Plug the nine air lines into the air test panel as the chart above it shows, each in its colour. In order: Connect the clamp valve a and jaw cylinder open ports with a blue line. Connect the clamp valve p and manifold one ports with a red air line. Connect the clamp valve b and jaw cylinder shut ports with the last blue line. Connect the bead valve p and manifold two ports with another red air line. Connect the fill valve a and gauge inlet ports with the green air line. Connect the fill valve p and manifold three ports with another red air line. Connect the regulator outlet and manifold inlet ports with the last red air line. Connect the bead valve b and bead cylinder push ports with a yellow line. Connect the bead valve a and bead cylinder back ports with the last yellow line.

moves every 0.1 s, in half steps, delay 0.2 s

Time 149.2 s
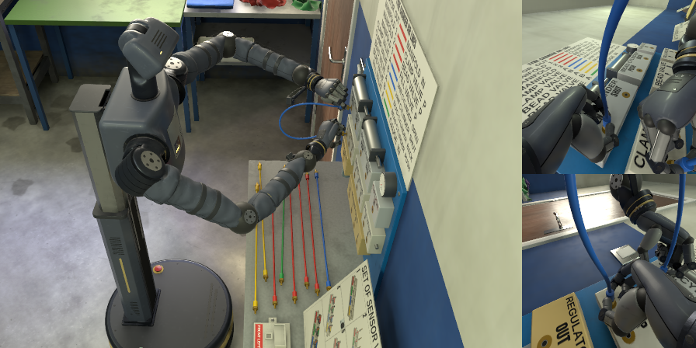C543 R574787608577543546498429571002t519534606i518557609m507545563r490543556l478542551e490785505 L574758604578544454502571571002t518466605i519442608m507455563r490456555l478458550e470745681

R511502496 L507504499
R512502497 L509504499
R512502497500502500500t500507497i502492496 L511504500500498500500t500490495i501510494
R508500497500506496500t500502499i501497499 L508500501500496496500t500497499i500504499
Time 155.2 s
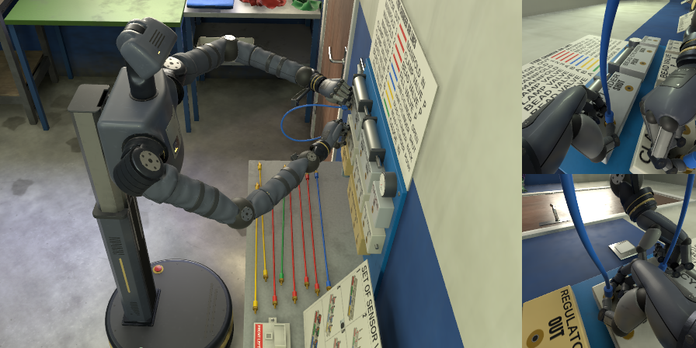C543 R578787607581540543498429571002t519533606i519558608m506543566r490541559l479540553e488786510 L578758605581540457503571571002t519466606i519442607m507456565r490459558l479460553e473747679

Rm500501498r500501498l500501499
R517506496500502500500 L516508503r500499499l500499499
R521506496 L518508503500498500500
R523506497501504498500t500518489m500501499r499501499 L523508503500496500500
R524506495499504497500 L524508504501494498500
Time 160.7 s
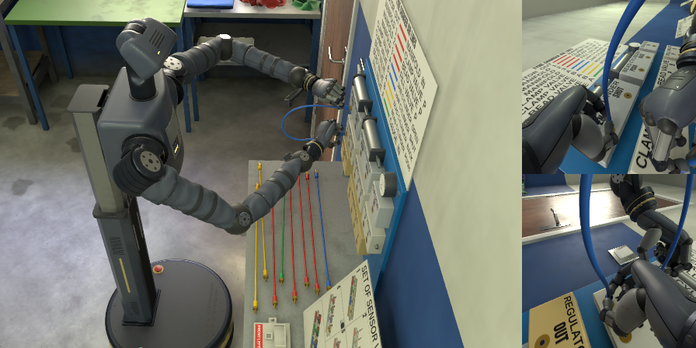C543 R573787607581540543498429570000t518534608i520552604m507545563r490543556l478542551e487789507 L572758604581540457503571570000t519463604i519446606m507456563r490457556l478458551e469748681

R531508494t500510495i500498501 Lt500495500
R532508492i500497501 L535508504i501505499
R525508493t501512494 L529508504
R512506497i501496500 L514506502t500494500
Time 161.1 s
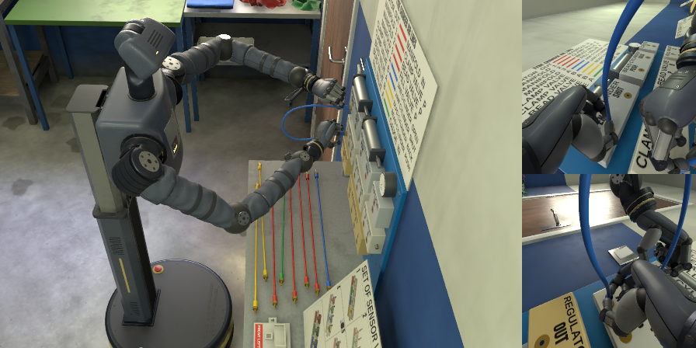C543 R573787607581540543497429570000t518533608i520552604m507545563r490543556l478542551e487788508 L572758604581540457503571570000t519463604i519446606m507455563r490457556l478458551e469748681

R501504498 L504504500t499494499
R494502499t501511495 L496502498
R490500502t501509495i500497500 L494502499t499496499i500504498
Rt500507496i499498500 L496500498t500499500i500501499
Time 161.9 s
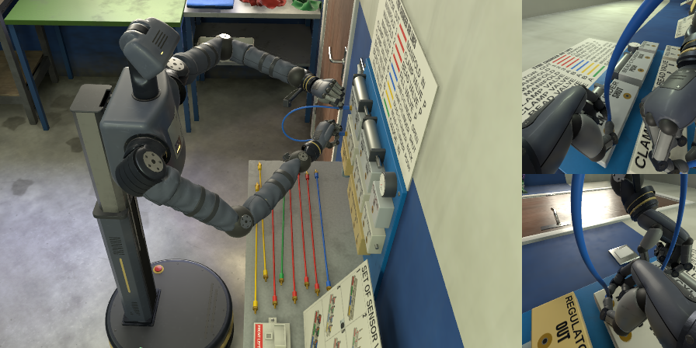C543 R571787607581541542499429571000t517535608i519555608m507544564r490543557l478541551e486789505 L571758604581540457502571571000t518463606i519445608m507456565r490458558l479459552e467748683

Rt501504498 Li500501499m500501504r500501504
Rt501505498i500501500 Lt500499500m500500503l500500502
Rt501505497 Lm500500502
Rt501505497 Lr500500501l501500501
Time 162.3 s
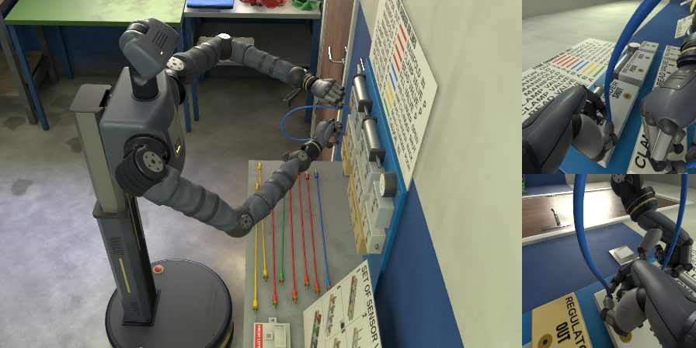C543 R571787607581541543499429571000t517535608i518557608m507544574r490540566l479539560e486789505 L571758604581540457502571571000t518464606i519445608m507457570r490459563l478460556e467748683

Rt501503498i500497500 Lt500498500i500503499
Rt501501499i501495500 Lt500495498i501505497
R499498502 Lt501492496i502508495m500500497r500500497l500500498
Ri501495499 L500500500t501491495i502509494
Ri501495499 Li502509495m500500497l500500498
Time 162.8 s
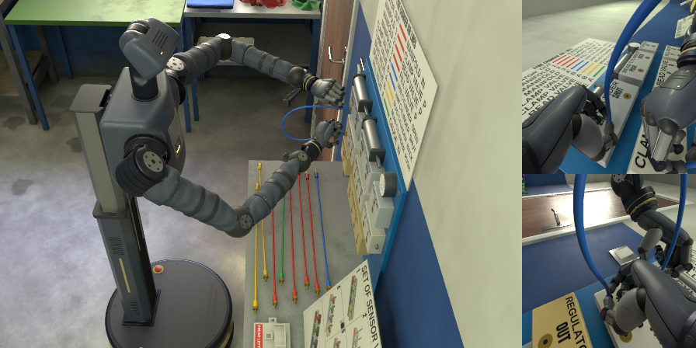C543 R571787607581541543498429570000t518536607i519555608m507544574r490540566l479539560e486789505 L571758604581540457502571571000t518463606i519446608m507457571r490459563l479460557e467748683

Rt499500500i500495499 Lm500500497r500500497l501499498
R501500498t500501499i500499499 Lm500500497l501499498
Rt500509495i501493495m500500499r500501499l500501499 L499500497t500489495i499510494m500500497r500499497l500499498
Rt501517490i503486490m500500497r500500497l501500497 Lt500487493i499512493m500500497l500500498
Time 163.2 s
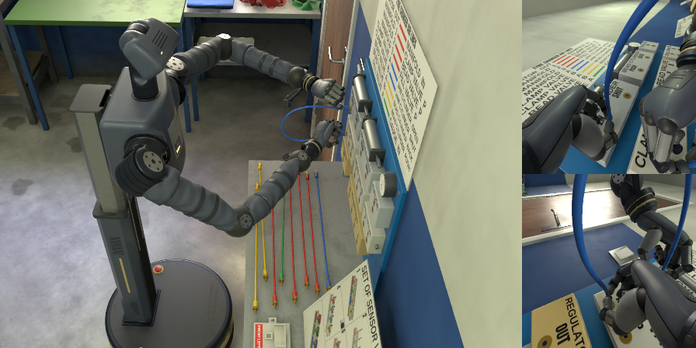C543 R571787608581541543498429570000t518534607i519552609m507544574r490540566l479539560e486789505 L572758604581540457502571571000t519462606i523446608m507457567r490459560l479460554e467748683

Rt502523486i504481485 Lt501485492i500514491m500499498r500499498l500500498
Rm500500497r500500497l501501497 Lt501489494i502511493m500499498r500499498l500499498
R494500498i504482486m500500497r500500497l501501497 L496500498t501491495i502509494
R492500499m500500497 L492500499m500499499r499499499
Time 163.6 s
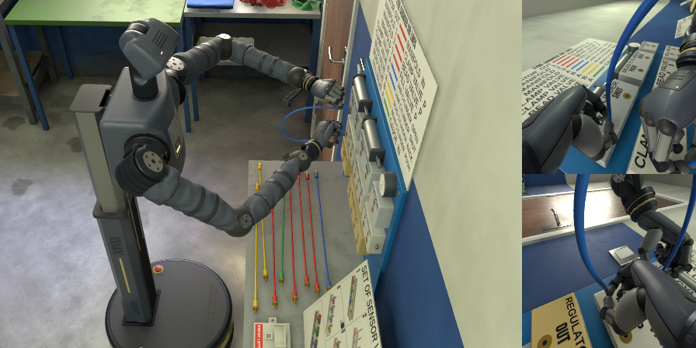C543 R571787607581541543498429571000t518537606i519552607m507544571r490540563l479539557e486789505 L571758604581540457502571571000t518462606i519447608m507456564r490458557l479459552e467748683

R492500499t502521486i504481486m500500497r500500497l500500498
Rm500500497r500501497l500500498 Lt501488494i502511493
R493500501m500500497l500500498 L494498499t501486492i502513491
Ri505480484m500500497r500501497l500501498 Lt502485491i503515490
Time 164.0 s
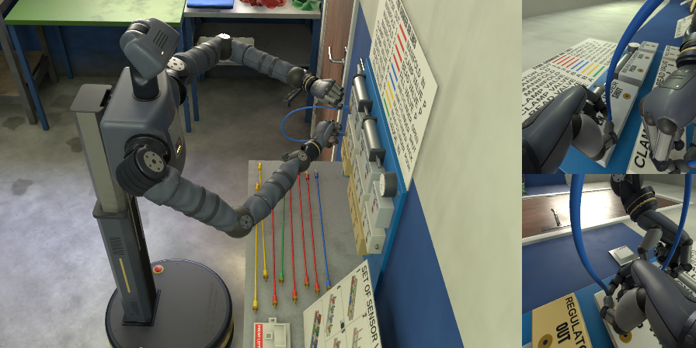C543 R571787607581541543499429571000t518538607i519552608m507544568r490540560l479540554e486790505 L571758604581540458502571571000t518462606i520446608m507455562r490457556l478458551e466748683

Rm500500497l500501498 L494498499t502483489i504517488
Rt503521485m500501498r500501498 Lt503481487i504519486
Rr500501499l500501499 Lt503480486
Rm500501499
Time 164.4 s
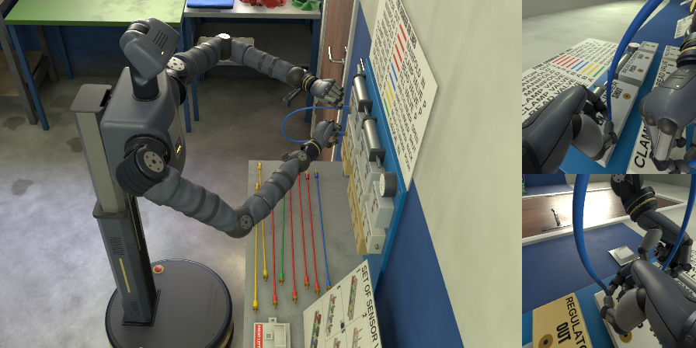C543 R571787607581541543499429571000t518538607i519552608m507544563r490541557l478541552e486790505 L571758604581540457502571571000t518461606i519447608m507455562r489457556l478458551e466748683

Rr500501499
Li504520485
R498498499i505480485r499501499 L496498500
hold
R496498500 L496498498t503479486
hold
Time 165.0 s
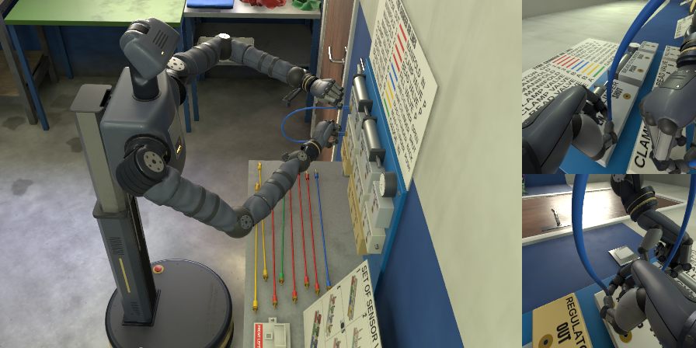C543 R571787607581541543499429571000t518538607i519552608m507545563r490543556l478542551e486789505 L571758604581540457502571571000t518461606i519447608m507455562r489457556l478458551e466748683

Ri505481485 Lt503480486i504519485
Rt502514490i503489490m500499503r500499502l500500501 Lt502487491i503512490m500501503r500500502l500501501
Rt500501497i500503497m500499504r500499504l501499503 Lt500500498i500498497m500501506r500502506l501502505
Rt500492500i499512499m500499507r501498508l501498507 Lt500509500i499489499m500502507r501503507l501503506
Rt499490502i498513500l501498504 L496498500t500511501i499488500m499501505r500502507l501502507
Rt500490502i499511501r500500504 Lt500511501i499490500
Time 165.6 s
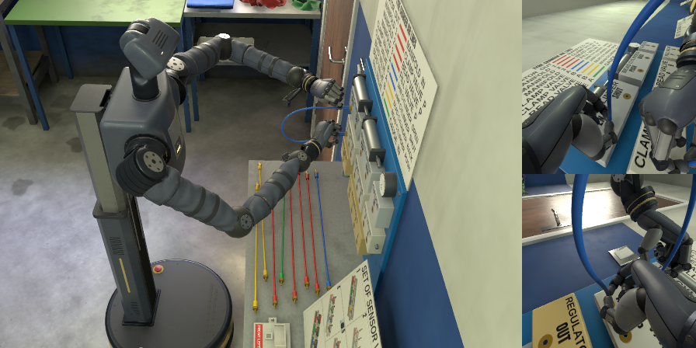C543 R571787607581541542499429571000t518537606i519554607m507544566r490542558l478541553e486789505 L571758604581540457502571571000t518462606i519445608m507456566r490459560l478460554e466748683

Rt500496500i500504501m499500505r500500502l500500502 Lt500504500i499497500m500500505r500500502
Rt500500498r500500502 Lr500500502
R498498495499502502500t500502499i500499500l500500502 L497498501502498501500t500498500
R477488483497508503500l500500501 L475486507502492505500
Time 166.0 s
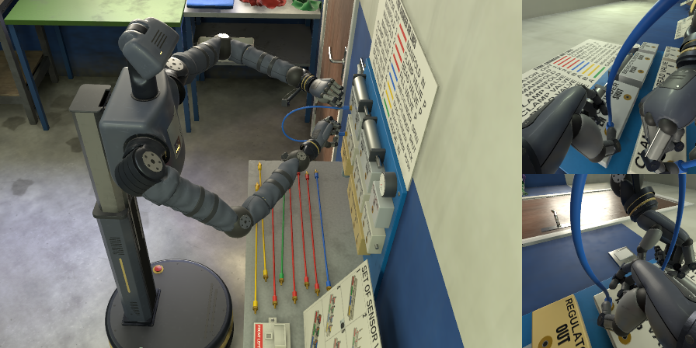C543 R570787608581541543498429571012t518527607i518566608m506544572r490541564l479539557e486789505 L570758604581540457502571571012t518472607i517434607m506457572r490460565l479461559e466748683

R453482467495514507500r500500501l500500501 L457472510505486509500
R446496439493522512500i500499500 L455458494508478512500
R453516417491528516500 L467450471509470515500
R463532404490532518500 L480456456510468517500
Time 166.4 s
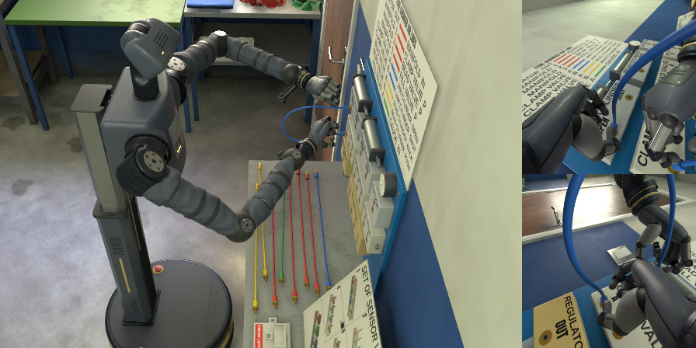C543 R564785602582545535506431572010t518529607i518566608m506544574r490541566l478539559e487789494 L565755606582545465493569572010t518471607i517435607m507457574r490460566l479461559e460744687

R470538402489532519500e473516441 L484468452510468517500
R472538403489532519500e472514444 L481490457512468518500
R469536404488532517500e469516452 L475510461512468518500
R465538404488532517500e464518456 L471530466510468517500
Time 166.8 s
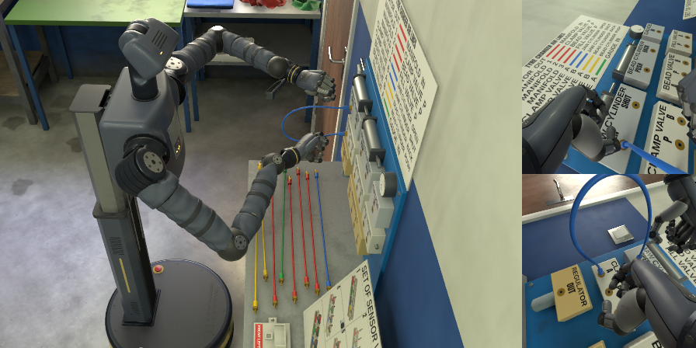C543 R557792581581557513531439573010t517529607i518565608m506544574r490541566l478540559e481792481 L560747598581557487469561572010t518471607i517435607m507457574r490460566l479461559e466742684

R465538404488532517500e463516460 L469550467510468517500
R465538404490532518500e463516464 L466568468510466517500
R467540405490532518500e464514467 L465578470510466517500
R464540406488532517500e463512469 L463586475512468518500
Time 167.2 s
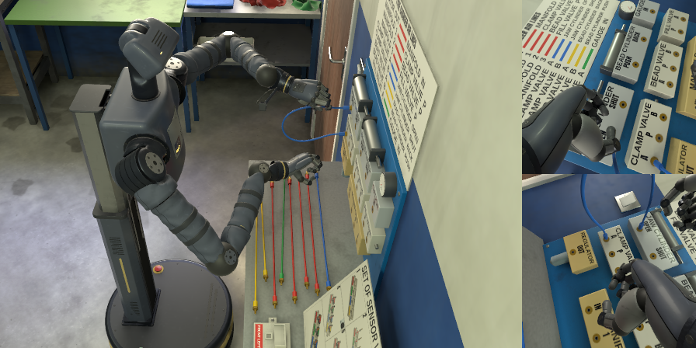C543 R549800560574567491554450567010t517529607i518565608m506544574r490541566l478540559e473796472 L553755591574567510445551566010t518471607i517435607m507457574r490460566l479461559e477746676

R464538406488532517500e463510469 L462588482512468518500
R465538404488532517500e463508469 L460590487510468517500
R465540404488532517500e464506467 L459592493511470516500
R465540404489530515500e463502464 L460592502511470516500
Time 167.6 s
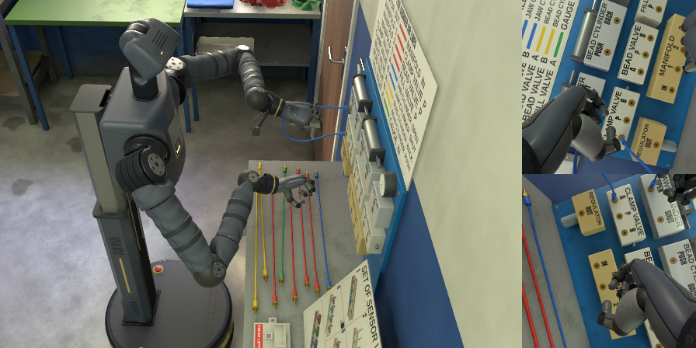C543 R540809539561574470574462556010t517529607i518565608m506544574r490541566l478540559e465798464 L545773587560574531425538554010t518471607i517435607m507457574r490460566l479461559e488755664

R468540403491530516500e463498464 L459592509511470516500
R468538403491530516500e464496463 L458592517510472517500
R466538402489528515500 L456594520510472517500
R465538404489526515500 L457594523511472516500
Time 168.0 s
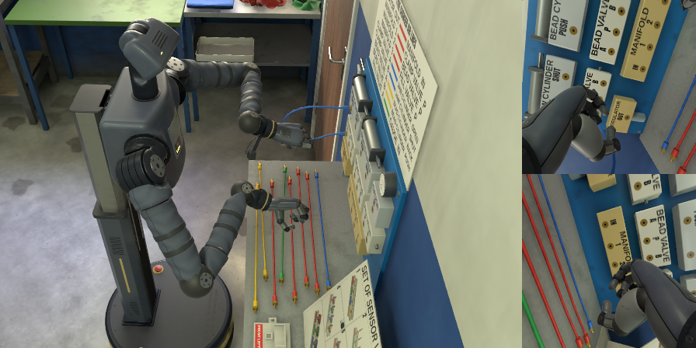C543 R532817518543577454588475541010t517529607i518565608m506544574r490541566l478540559e457798456 L536793589543577547411525538010t518471607i517435607m507457574r490460566l479461559e490766656

R465540404491526516500 L457592523509474515500e486546477
R465540404492528514500 L455592524509474515500e485542480
R468538408492526514500 L458588521507474514500e493528480
R472532425493520512500 L465572515506480511500e530478476
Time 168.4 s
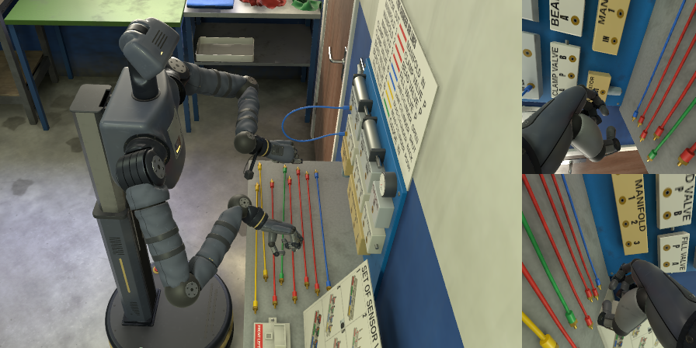C543 R524825497525577442596487524010t517529607i518565608m506544574r490541566l478540559e449795447 L526813594523578559403513521010t518471607i517435607m507457574r490460566l479461559e487776651

R479524443494516508500 L476554516505484509500e546452474
R482522451494514508500 L480546515505486509500e534466476
R482520451494514508500 L479544513505486509500e516492479
R483518453495512507500 L480540511503488508500e506504481
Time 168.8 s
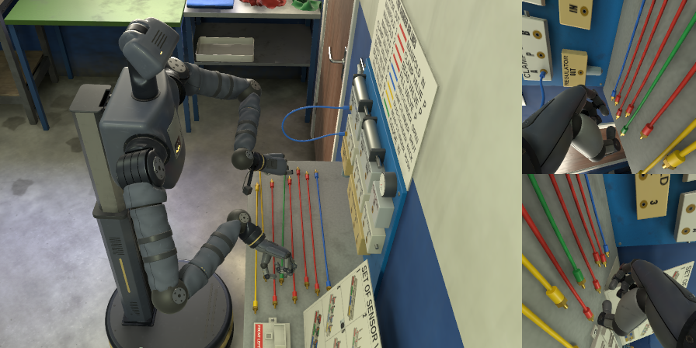C543 R518832481510576436599496510010t517529607i518565608m506544574r490541566l478540559e444792442 L518828598508576565400505507010t518471607i517435607m507457574r490460566l479461559e493771646

R486512468498508504500 L483532508502490505500e501508487
R493506486499504502500
hold
R502500501
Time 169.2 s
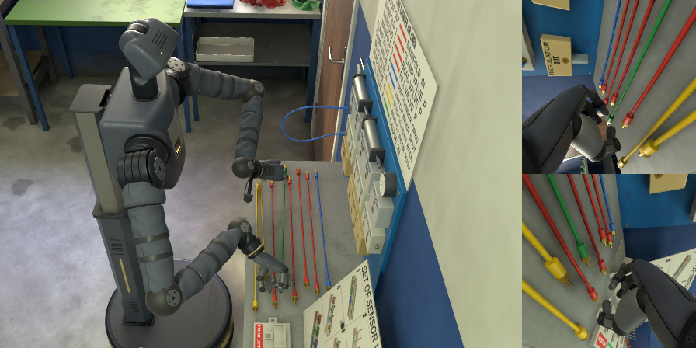C543 R515835473502575433600500503010t517529607i518565608m506544574r490541566l478540559e442790440 L514835600500574567400500499010t518471607i517435607m507457574r490460566l479461559e494772644

hold
R501508498 L503508499
R502522496500502500500 L507522499
R502532496 L507532499
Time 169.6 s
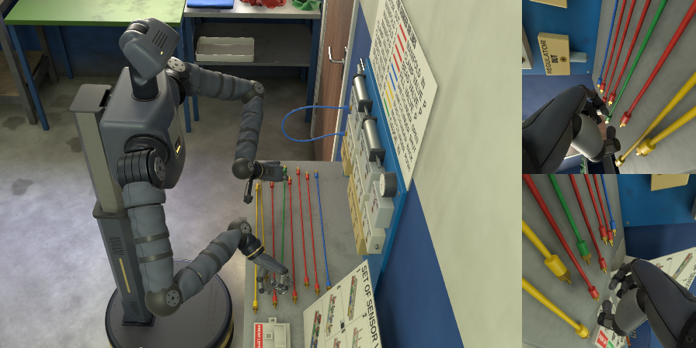C543 R515835473502574433600500502010t517529607i518565608m506544574r490541566l478540559e442791440 L514835600499575567400500499010t518471607i517435607m507457574r490460566l479461559e494772644

R503532499 L504532502
R500526500 L500528500
R498522499 L498522499
R500516500 L498514499
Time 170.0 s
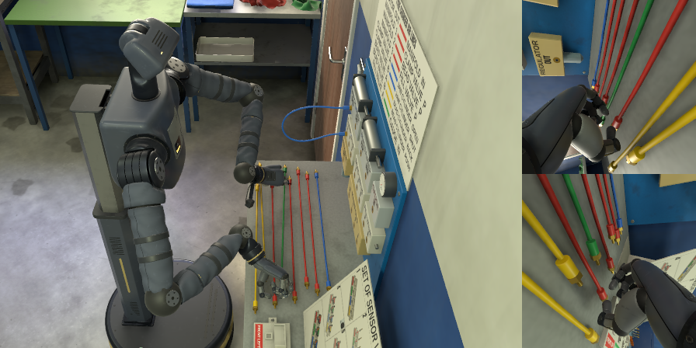C543 R515842472501574433600500501010t517529607i518565608m506544574r490541566l478540559e441792441 L515842600499574567400500499010t518471607i517435607m507457574r490460566l479461559e493775642

L500508500
hold
Lt501501500
Rt500504500i500495500 Lt501495498i501506498m500500499r500499498l500500499
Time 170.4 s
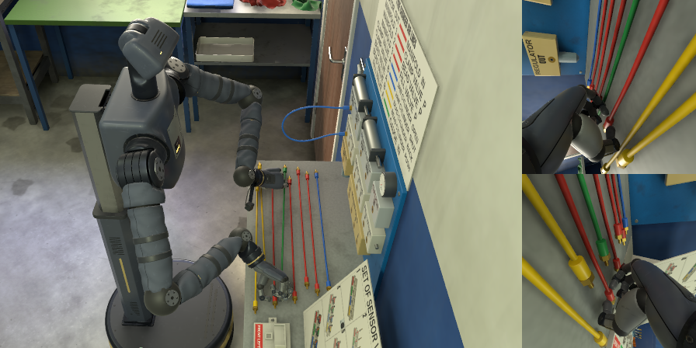C543 R515844472501574433600500501010t517529606i518565608m506544574r490541566l478540559e441793442 L515844600500575567400500499010t517471606i518435607m507457574r490460566l479461559e493776642

Lt502488495i502512495m500500497r500500497l500500498
Rt501504500 L500502500t503481491i504518491l501500497
Rt501503500i501495500 Lt502483492i503515492m500500497r500500497l501499497
Ri501495500 Li503515492m500500497r500500497
Rt501499500 Lt502483491i503516491m500500497r500500497l501499498
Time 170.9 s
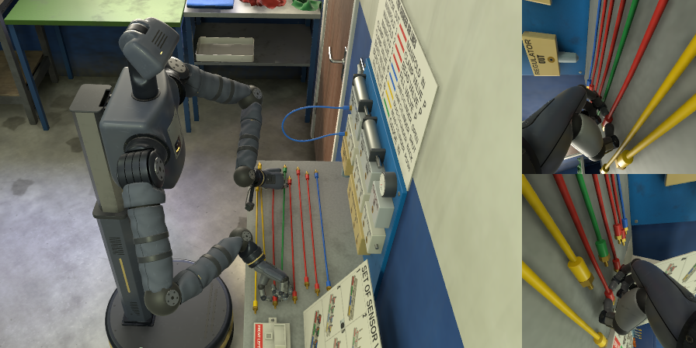C543 R516844472501574433600500501004t517533606i518561608m506544574r490541566l478540559e441793442 L515844600500575567400500499002t518466604i518440605m507457571r490460564l479461557e493776642

Rt501504497i501494497m500500499r500500499l501500499 Lt502483490i503517490m500500497r500500497l500500498
Rt501512492i502488492m500500497r500500497l501500498 Lt502483490i503518490m500500497l500500498
Rt502519488i503483488l501500497 Lm500500497r500499497l500500498
Rt503518489m500500497r500500497
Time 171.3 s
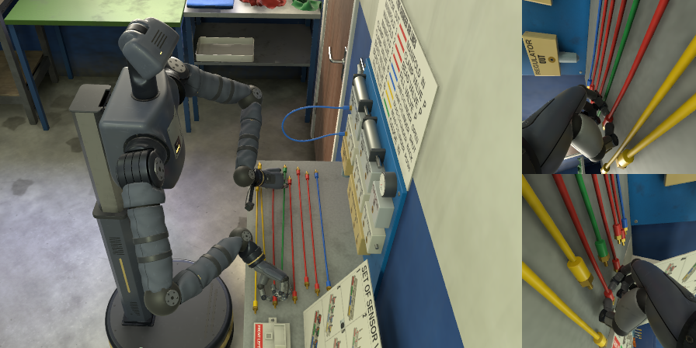C543 R516844472501574433600500501002t518533606i519559607m506544573r490541566l479540559e441793442 L515844600500575567400500499001t518464605i520440607m507457568r490460560l479460554e493776642

Rt503520489i504482489m500500497r500500497l500500498 Li503518489m500500497r500499498l500499498
R497504501m500500497l500500498
Rm500500497r500500497l500500498
Ri504481488m500500497r500500497l500501498 Lm500499499r500499499l500499499
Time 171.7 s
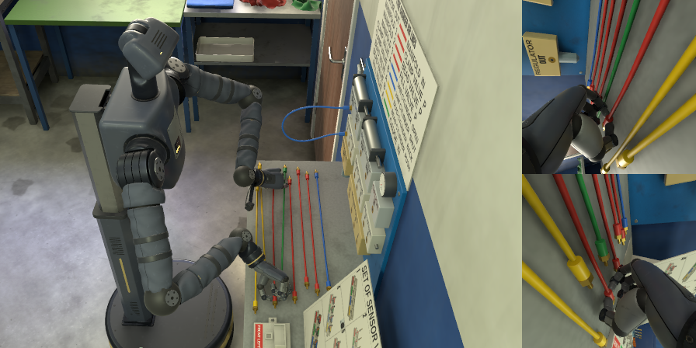C543 R516844472501574433600500501002t518534606i519559607m506544569r490540562l479540556e441793442 L515844600500575566400500499001t518464606i519440607m507457564r490459558l479460552e493776642

hold
R499490502499498502500m500500497r500501497l500501498 L500490500501502503500
R499464502500496500500 L499464497503506503500m500499500r499499499e512478503
R502446505501490498500t502518489i504483489m500501498l500501498 L504444495507510505500t502484490i503517489
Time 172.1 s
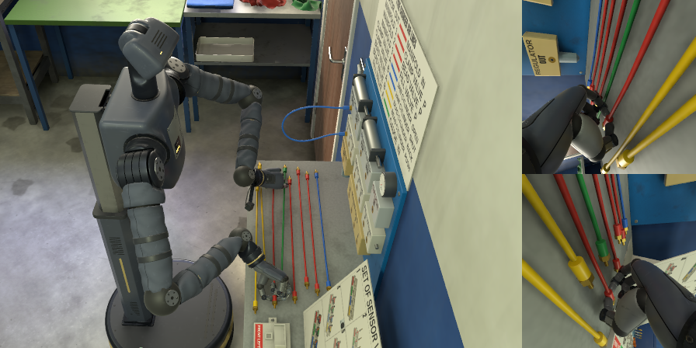C543 R515844472501574433600500502002t518534606i518559608m506544566r491540559l479541554e441793442 L515844600500575567400500499002t518464606i519440607m507456563r490458557l478459551e493776642

R504448511501482498500t501514492i503487492m500501498r499501498l500501498 L511444496509516508500t502488493i502513492m500499499l500499499
R510464517501476498500t500509495i502491495e508474477 L520452498512522512500t501493496i501509495r500499499
R518480523503470499500 L529462497513528514500
R523488527503468499500r500502499 L534470497514530517500
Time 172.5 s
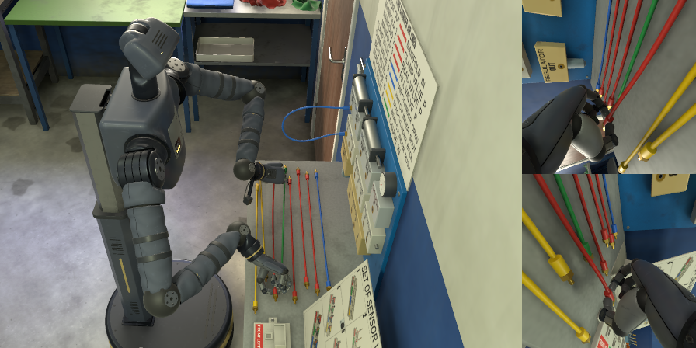C543 R516834474508575434599499511002t518534606i518558608m506545563r490542556l478542551e441788437 L517833599503571570401495509002t518465606i518440607m507455563r490458556l478458550e496768643

R524492530503466497500 L537472496516530518500l500501501
R525492533504464495500t501509496r500501500 L535472495517532516500t501492495
R528490536505464498500t501510495i501490494 L534470493515532515500t500493496e514454502
R529490539505466498500t502512494i502488493 L534470493514532517500t500491495i502510494m500500501l501500500e514450504
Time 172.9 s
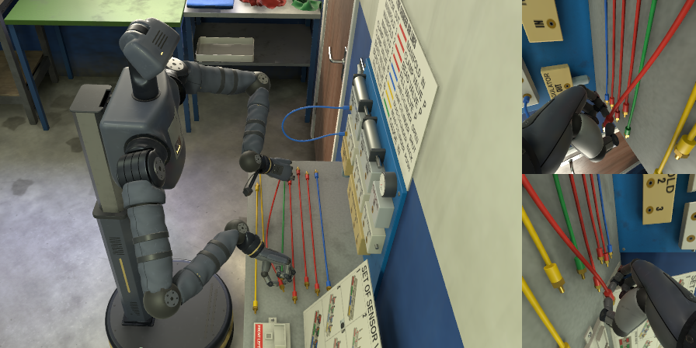C543 R522832480525575439594497535002t517534606i519559608m506545562r490543555l478542551e442784434 L525826599510564577406481529003t518465606i518441607m507455562r490457555l478458550e500760644

R532490542503466497500t502514492i503486491 L535470494514532517500t500493496i501508495
R533492545503466497500t502516491i503485490 L533470495514532517500t501491496i502509495
R534490547503466497500t502518490i503483489 L534470493515532515500
R533490549505464498500t502520488i504481487 L534470493515532515500t501489495i502510494
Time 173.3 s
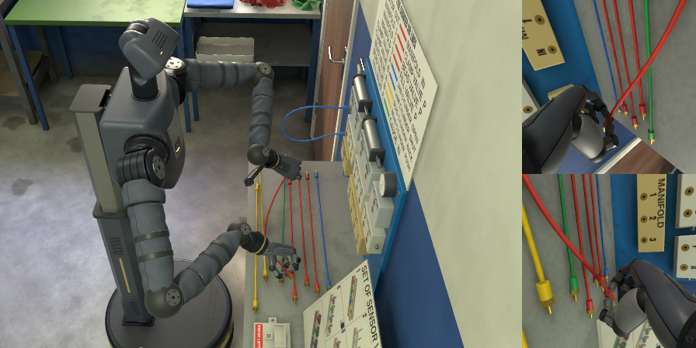C543 R529830489540576450582495557002t517534606i518558608m506545562r490543556l478542551e445782434 L532820597522557579419465547003t518465606i518441607m507455563r490457555l478458551e502750645

R537488551505464498500 L534468493514532517500t501487493i503512492
R541488552503466497500t503520488i503480486 L535468495514532517500t501485492i503514491
R542488555504466495500i504480486 L537468496515532515500t501484490i502516489
R545486558505464498500 L537466496515530515500t502483490i499517488
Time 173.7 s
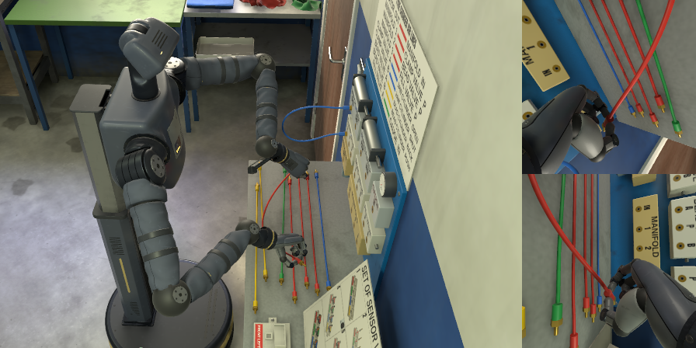C543 R537827501553577464564492576002t517534606i519559608m506545562r490543556l478542551e452780435 L540813596534551579437450560002t518464605i522441607m507455563r490457555l478458551e503742645

R546484561505464498500 L538464497514532517500e503456499
R548484564503466497500 L541464496516532518500t503481489i504518488
R551486570503466497500 L542462499516532518500i503519488
R553484573505466498500 L542462499514532517500
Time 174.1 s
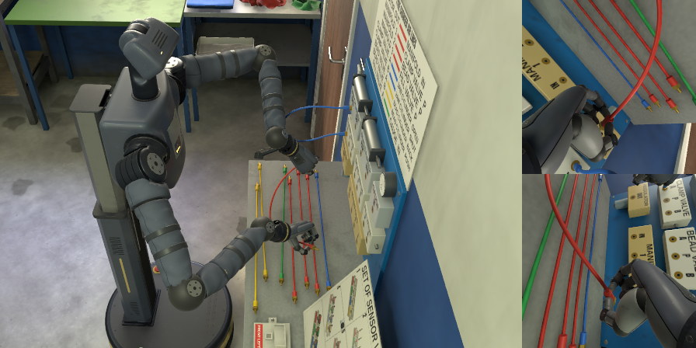C543 R547824514562576481543488590002t517534606i518558608m506545562r490543556l478542551e463778439 L549805595547547575459437565001t517464605i520441607m507455563r490457555l478458551e504733645

R555482574505464498500e583450534 L546458500515532515500
R553482573503464497500e588434538 L548458501515532515500
R552482571503466497500e593416547 L549456502515530515500
R547486562504472500500e588404553 L545460502513526514500
